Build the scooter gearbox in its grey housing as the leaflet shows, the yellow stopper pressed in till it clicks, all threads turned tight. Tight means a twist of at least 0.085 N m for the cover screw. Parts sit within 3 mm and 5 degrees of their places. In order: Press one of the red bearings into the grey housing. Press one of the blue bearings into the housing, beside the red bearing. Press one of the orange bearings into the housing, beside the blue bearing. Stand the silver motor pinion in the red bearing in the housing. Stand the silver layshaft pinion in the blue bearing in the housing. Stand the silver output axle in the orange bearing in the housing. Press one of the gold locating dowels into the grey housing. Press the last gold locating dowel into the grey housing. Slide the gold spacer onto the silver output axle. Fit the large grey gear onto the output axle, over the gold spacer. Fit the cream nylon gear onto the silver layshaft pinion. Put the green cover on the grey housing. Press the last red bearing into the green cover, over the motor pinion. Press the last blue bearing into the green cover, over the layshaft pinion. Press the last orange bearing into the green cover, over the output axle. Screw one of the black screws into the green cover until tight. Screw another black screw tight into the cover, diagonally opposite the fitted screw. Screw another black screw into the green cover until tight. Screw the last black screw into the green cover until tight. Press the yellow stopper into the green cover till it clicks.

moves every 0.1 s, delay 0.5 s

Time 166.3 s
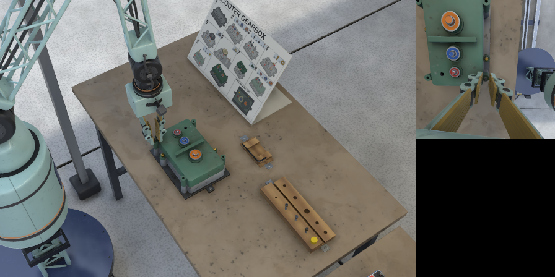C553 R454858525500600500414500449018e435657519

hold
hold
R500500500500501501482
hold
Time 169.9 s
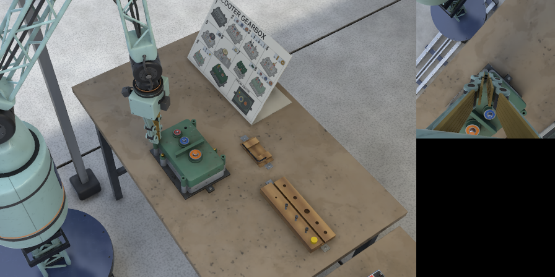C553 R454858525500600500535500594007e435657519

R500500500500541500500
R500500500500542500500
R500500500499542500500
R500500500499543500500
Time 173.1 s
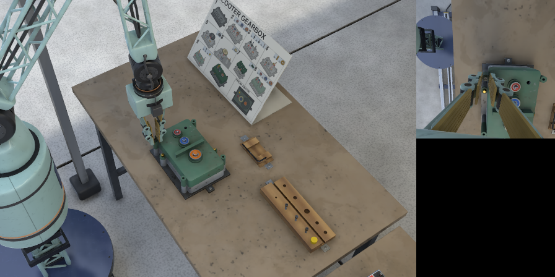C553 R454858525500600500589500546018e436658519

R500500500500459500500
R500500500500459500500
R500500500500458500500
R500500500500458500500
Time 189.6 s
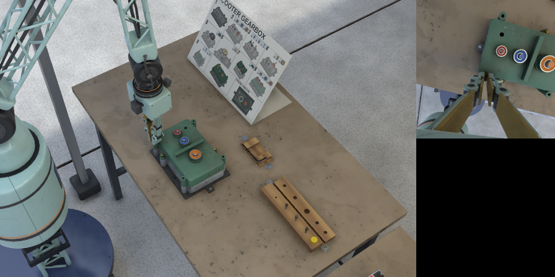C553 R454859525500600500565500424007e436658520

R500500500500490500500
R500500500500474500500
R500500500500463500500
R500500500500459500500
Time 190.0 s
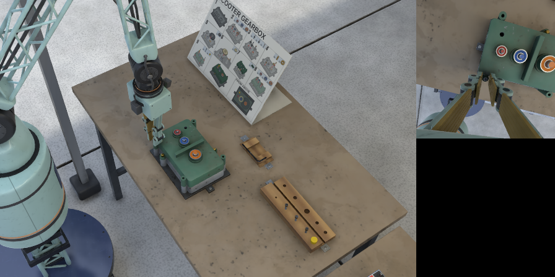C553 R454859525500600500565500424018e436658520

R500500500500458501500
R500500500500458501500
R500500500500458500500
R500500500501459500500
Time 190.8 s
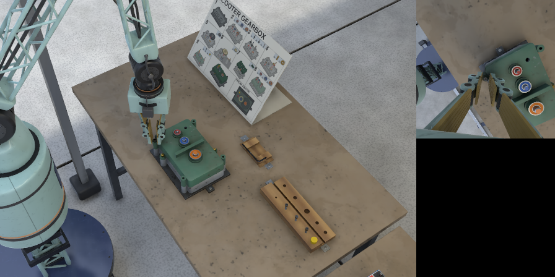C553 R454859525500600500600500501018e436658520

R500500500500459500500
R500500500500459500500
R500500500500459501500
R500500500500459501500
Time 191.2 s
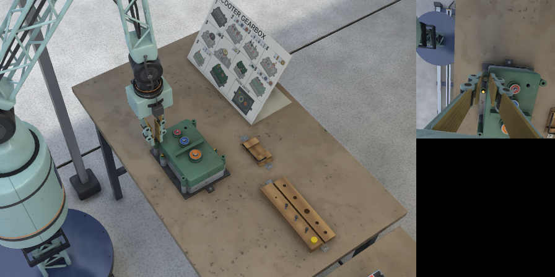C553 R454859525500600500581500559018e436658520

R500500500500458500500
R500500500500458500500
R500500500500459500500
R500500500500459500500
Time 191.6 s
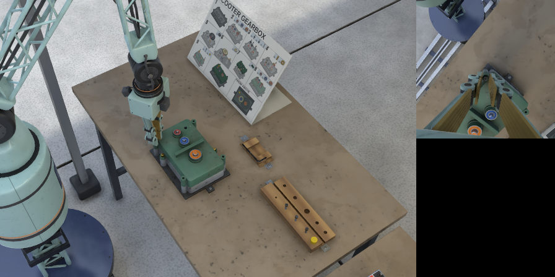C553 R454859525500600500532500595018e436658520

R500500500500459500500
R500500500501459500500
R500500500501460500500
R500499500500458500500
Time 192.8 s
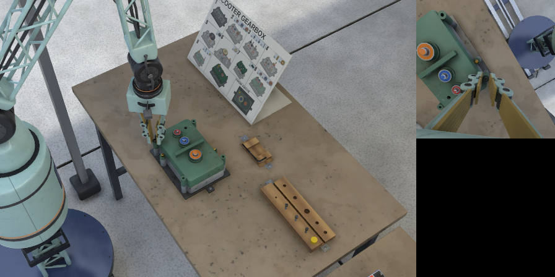C553 R454859525500600500401501513018e436658520

R500500500501460500500
R500500500500458500500
R500500500500462500500
R500500500500479500500
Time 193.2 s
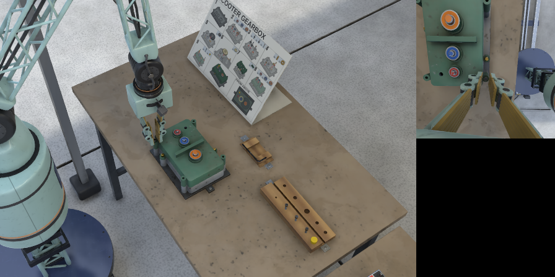C553 R454859525500600500414500449018e436658520

hold
hold
R500500500500500500482
hold
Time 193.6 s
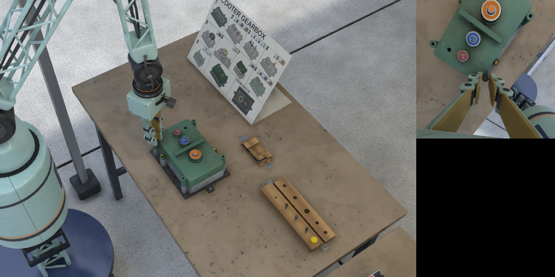C553 R454859525500600500457500410018e436658520

hold
hold
R500500500
hold
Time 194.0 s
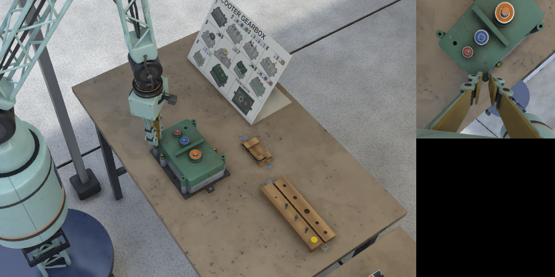C553 R454859525500600500467500406018e436658520

R500500500500506500500
R500500500500521500500
R500500500500534500500
R500500500500540500500
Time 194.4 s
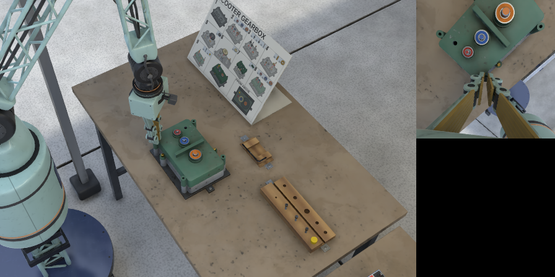C553 R454859525500600500468500405008e436658520

R500500500500541500500
R500500500500541500500
R500500500500540500500
R500500500500540500500
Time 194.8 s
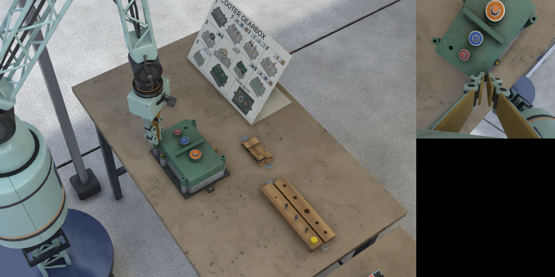C553 R454859525500600500449500414007e436658520

R500500500500541500500
R500500500500541500500
R500500500499541500500
R500500500500541500500
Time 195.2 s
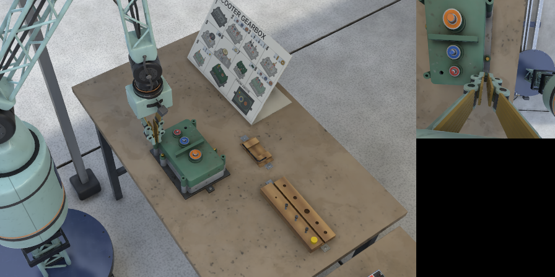C553 R454859525500600500409500459007e436658519

R500500500500543500500
R500500500500542500500
R500500500499541501500
R500500500500541500500
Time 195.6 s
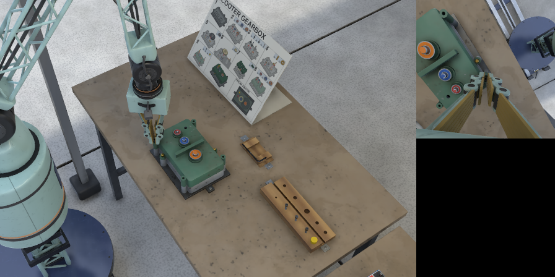C553 R454859525500600500401500511007e436658519

R500501500500542499500
R500501500500541499500
R500501500499541501500
R500501500500542501500
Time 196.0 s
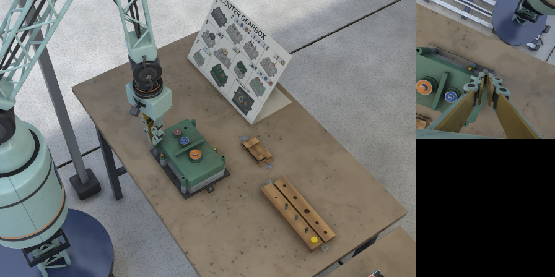C553 R454859525500600500430500571007e436658519

R500501500500543500500
R500501500500542499500
R500501500499542500500
R500501500500542500500
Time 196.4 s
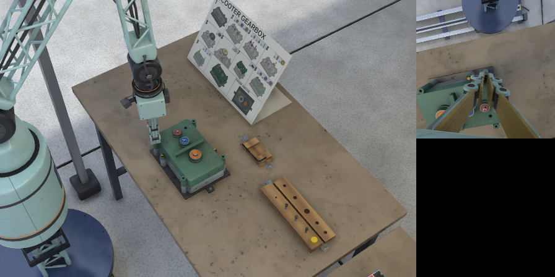C553 R454859525500600500483500599007e436658520

R500501500500543500500
R500501500500543500500
R500501500499542500500
R500501500500542500500
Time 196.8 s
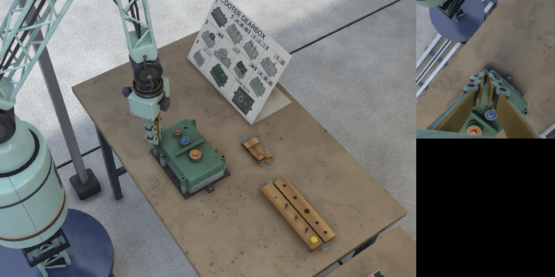C553 R454859525500600500538500593007e436658519

R500501500500543500500
R500501500500542500500
R500501500500542500500
R500501500500534500500
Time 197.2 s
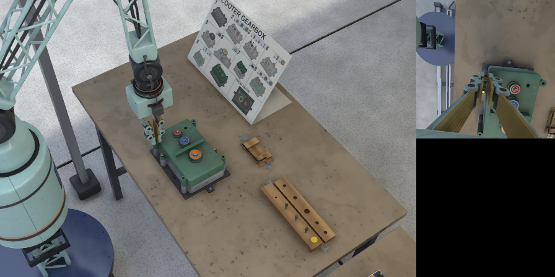C553 R454859525500600500586500552007e436658519

R500501500500518500500
hold
hold
R500501500500499500510
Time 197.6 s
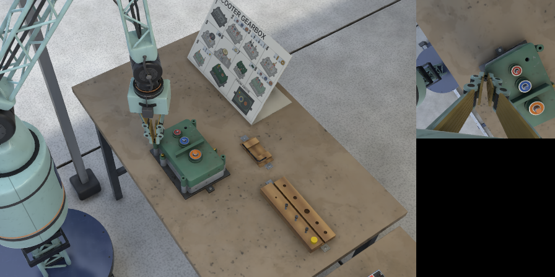C553 R454859525500600500599500485008e436658519

hold
hold
hold
hold
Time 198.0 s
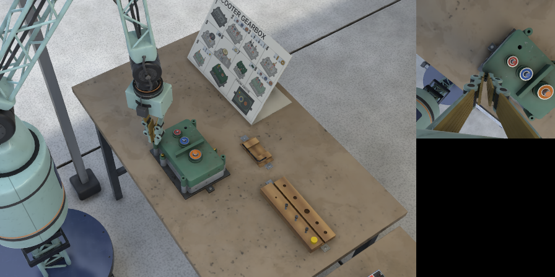C553 R454859525500600501592500461008e436658519

hold
R500499500
R500491500
R502479499500499500510
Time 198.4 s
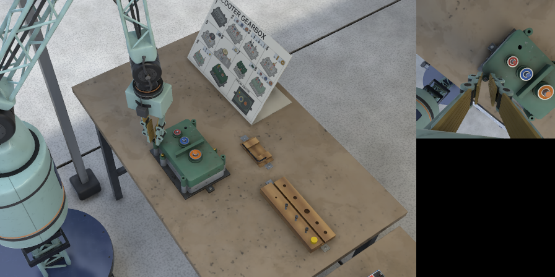C553 R454859525500600501592500462018e436658519

R512469494500492500500
R523466487499484500500
R536477480499476501500
R543491476500470501500
R548504474500468500500
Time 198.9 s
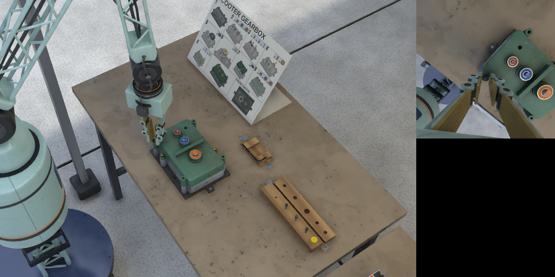C553 R454858525500600500593500462019e435657519

R548508474499468499500
R548508475499467499500
R549509474499467499500
R547509473499468498500
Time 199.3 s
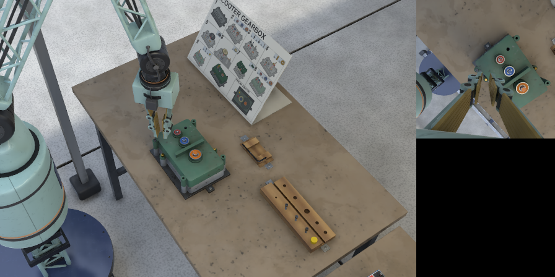C553 R462845520500600500598500483019e425649511

R548509474499468497500
R548509474499467498500
R548509474499467498500
R548510474499467498500
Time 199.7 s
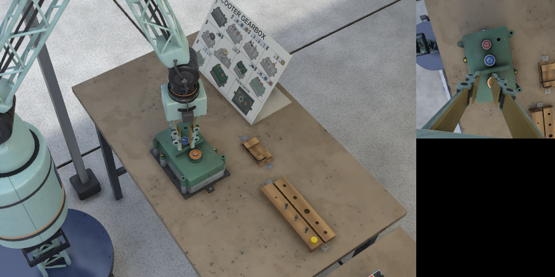C553 R483847510498600501595501530029e436655503

R548510474499468498500
R548510474499468497500
R548509473499467497500
R547509474499467498500
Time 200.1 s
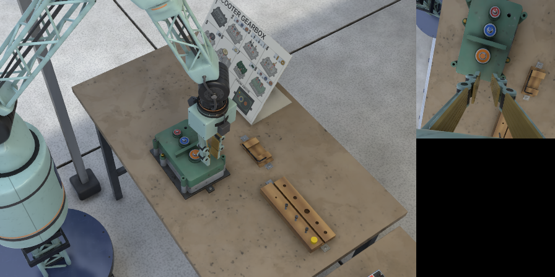C553 R503851499498600501571501571029e447663496

R548510474500468498500
R548510474500468498500
R548509474499468497500
R543510477499471497500
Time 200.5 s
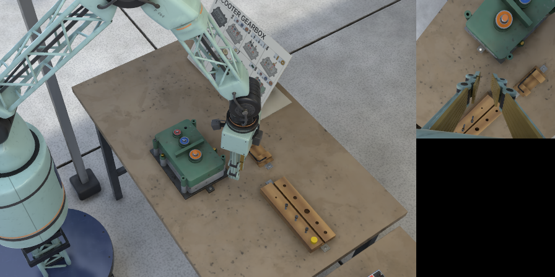C553 R523854488498600501530500595029e458673489

R536510480499475497500
R526510485500482497500
R516509492500489498500
R507506497
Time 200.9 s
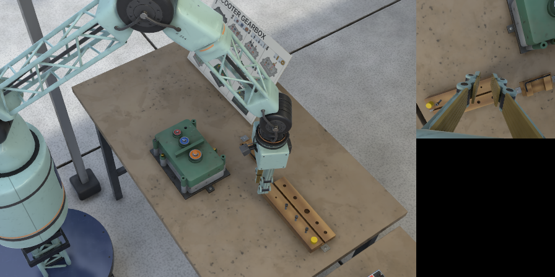C553 R543858477498600501482499598029e468684483

R503502500499499498500
hold
hold
R500506500
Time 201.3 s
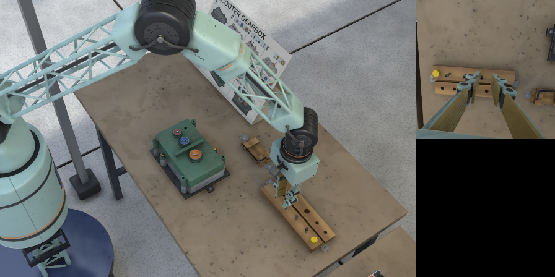C553 R557861469498600500450499587029e476694478

R500510500
R500512500
R500510500
R500507500
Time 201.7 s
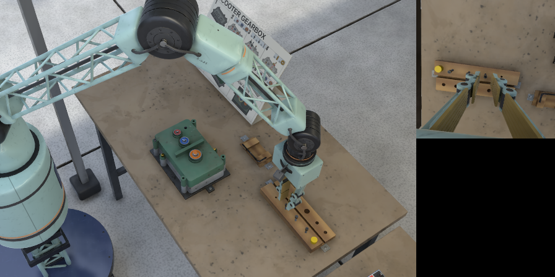C553 R560863468500600500445500583029e477696477

R500505500
hold
hold
hold
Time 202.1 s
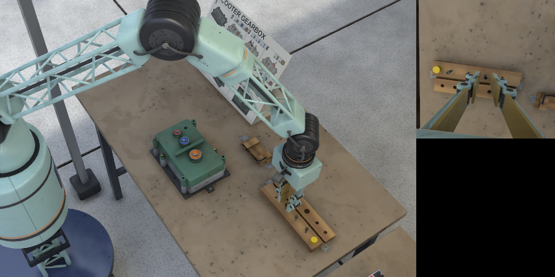C553 R560866468500600500445500583029e478697477

R500500500500500500471
hold
hold
hold
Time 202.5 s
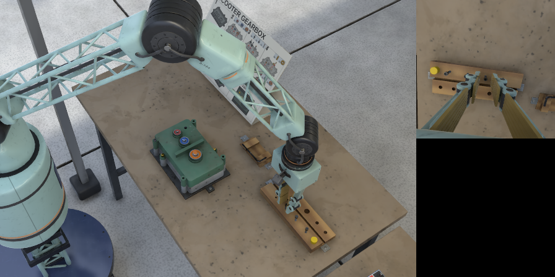C553 R560868468500600500445500583029e479699477

hold
hold
hold
hold
R500489500
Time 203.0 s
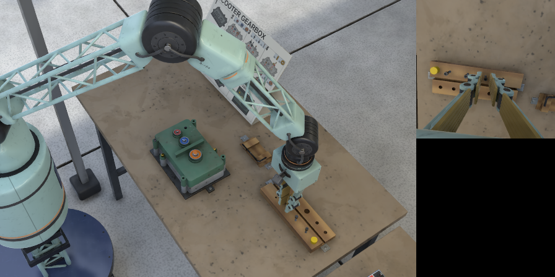C553 R560868468500600500445500583013e479699477

R500476501
R499460501500499500500
R497454502500496500500
R489458509500485501500
R481469516500473501500
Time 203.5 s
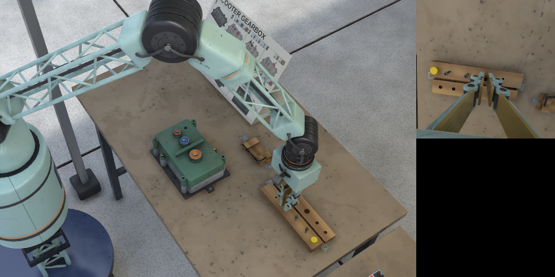C553 R560868468500600500445500583008e479699477

R477482520500467501500
R475489520500465501500
R475494520500465502500
R475496521500465502500
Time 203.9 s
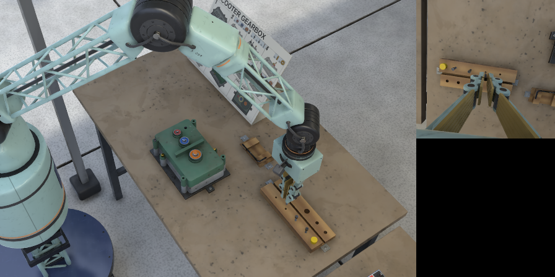C553 R560854468501600500443501582008e472689478

R475497521500465502500
R475497520501465501500
R475497520501465501500
R475497520501466501500
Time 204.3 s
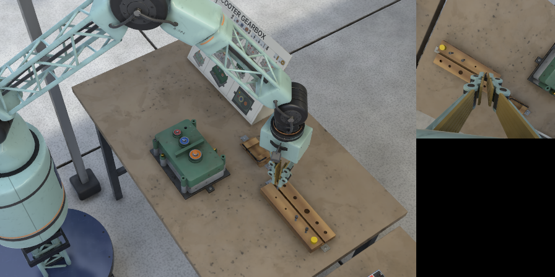C553 R551844476502600500413502549008e463679483

R476497521500466502500
R475497521500465502500
R476497521500465501500
R476497520501465501500
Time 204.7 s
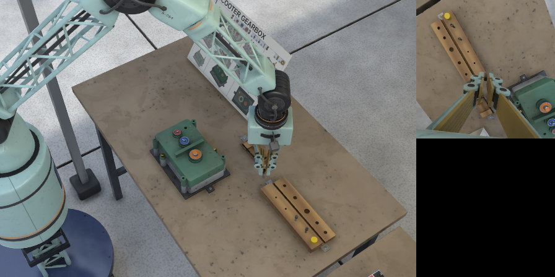C553 R540843484501600500400501498008e458672488

R475497520501465501500
R475498520501465501500
R475499520501466502500
R478500519501468502500
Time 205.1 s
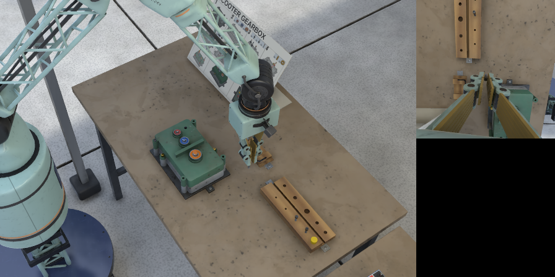C553 R529841493501600500414501448008e452667493

R483501514500476501500
R488504509501485501500
R495503504501493501500
hold
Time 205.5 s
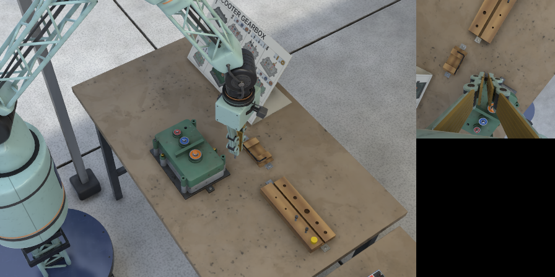C553 R520840501501600500446501416008e446662498

R500500500
hold
R500501500
R500508500
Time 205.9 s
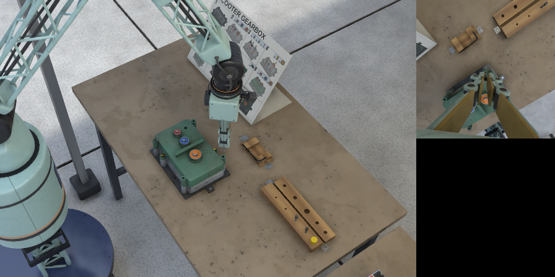C553 R511841508501600500485500401008e443660502

R500515500
R500518499
R500515499
R500512500
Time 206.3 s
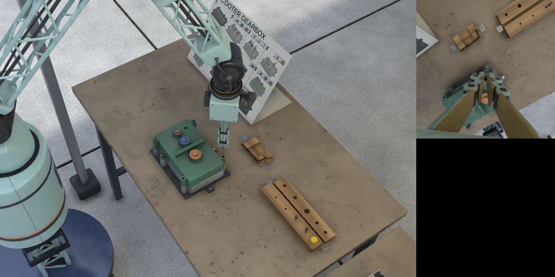C553 R511841509500600501488501401008e443660502

R500509500
R500505500
R500501500
hold
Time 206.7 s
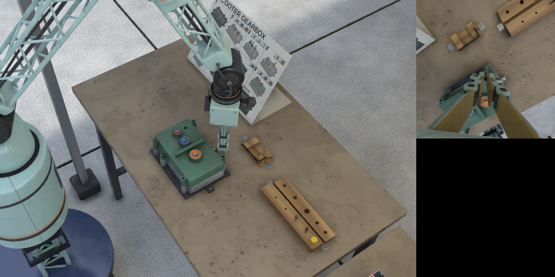C553 R511847508499600501488501401008e447663502

hold
hold
R500507500
R500514500
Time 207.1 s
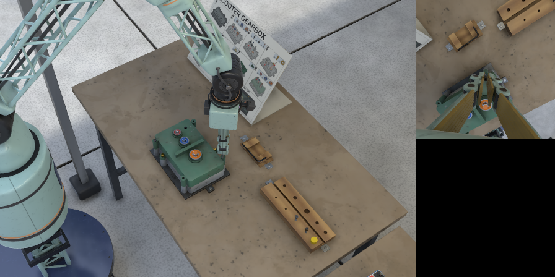C553 R511851508500600501488501401008e449665502

R500518500
R500516500
R500512500
R500507500500502500500
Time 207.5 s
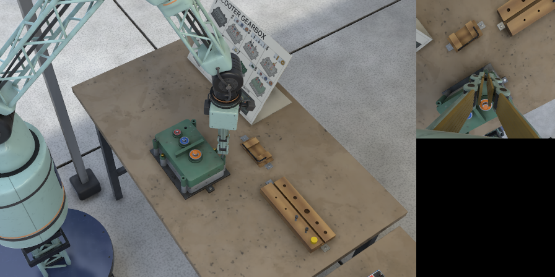C553 R511850508500600501488501401008e449665502

R499503500500517500500
R499502500499533500500
R499502500500540500500
R499503500500541500500
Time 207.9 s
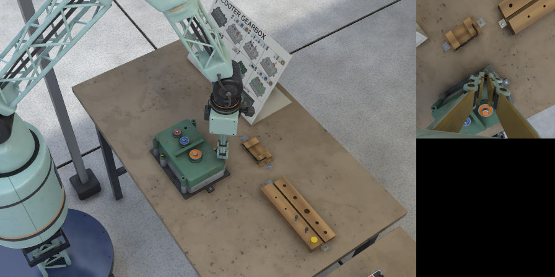C553 R511858508500600501488501401008e454669503

R499503500501541500500
R500503500500541501500
R500503500500541501500
R500503500500541500500
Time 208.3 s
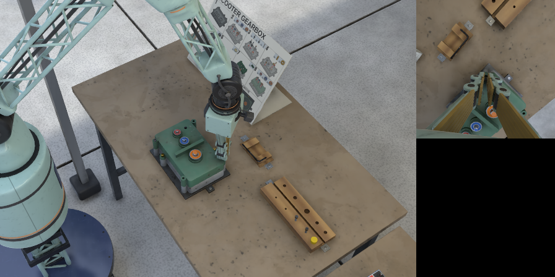C553 R511858508500600500458500409008e455670503

R499503500500541499500
R499503500500541500500
R500503500500541501500
R500503500500540501500
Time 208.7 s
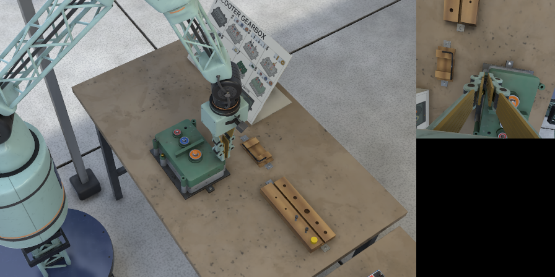C553 R511858508500600501414500449008e455670503

R499503500500541500500
R499503500500541500500
R500503500500541500500
R500503500500541500500
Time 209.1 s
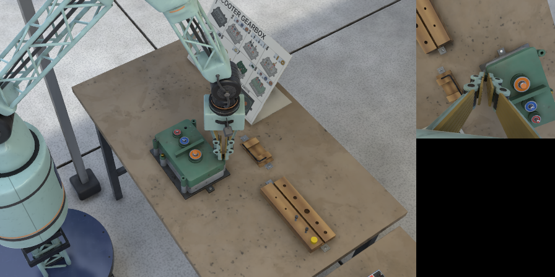C553 R511858508501600500400501500008e454670503

R500503500500541500500
R499503500500540500500
R499503500500540500500
R499503500500541500500
